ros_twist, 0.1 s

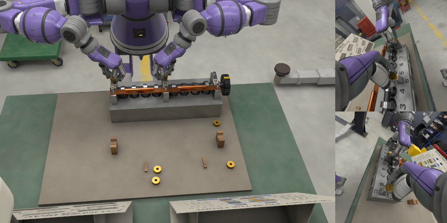R 350 -105 153, 0 -1 -100, 32 95 0, 21, tips 15 29 124, 24 65 125, 6 65 125, -10 41 58. L 353 84 153, 0 1 -100, -41 91 1, 21, tips 15 -28 124, 24 -65 126, 6 -64 125, -10 -40 66. Base. Camera 1259 5 1001, -65 7 -76, 9 100 1

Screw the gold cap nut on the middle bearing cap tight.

right_twist: {linear: {x: 0.006, y: -0.010, z: 0.000}, angular: {x: -0.02, y: -0.04, z: 1.78}}
right_gripper: {position: 0.024}
right_thumb: {thumb_x: -0.005, thumb_y: -0.022, thumb_z: -0.002}
right_index: {index_x: 0.001, index_y: 0.014, index_z: 0.002}
right_middle: {middle_x: 0.000, middle_y: 0.000, middle_z: 0.000}
right_ring: {ring_x: 0.000, ring_y: 0.000, ring_z: 0.000}
left_twist: {linear: {x: 0.000, y: 0.009, z: -0.002}, angular: {x: 0.04, y: -0.02, z: -1.78}}
left_gripper: {position: 0.005}
left_thumb: {thumb_x: 0.015, thumb_y: -0.007, thumb_z: -0.008}
left_index: {index_x: 0.001, index_y: 0.027, index_z: -0.009}
left_middle: {middle_x: 0.000, middle_y: -0.015, middle_z: -0.008}
left_ring: {ring_x: 0.000, ring_y: 0.000, ring_z: 0.000}
cmd_vel: {linear: {x: 0.000, y: 0.000}, angular: {z: 0.00}}
